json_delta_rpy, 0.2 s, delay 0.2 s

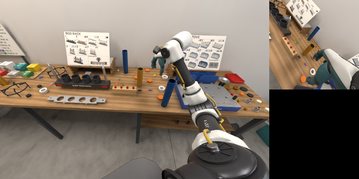R 491 -426 310, 0 0 -100, 99 -12 0, 66, tips 15 6 124, 24 87 125, 6 88 125, -10 40 66, -21 39 60. Base. Head -28 42. Camera 81 -44 658, 63 -35 -69, -47 -88 1

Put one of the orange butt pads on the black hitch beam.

{"arm": {"position": {"x": 0.2, "y": -0.7, "z": -0.4}}, "base": {"forward": -21.5, "left": -34.1, "turn_left": 2.9}}
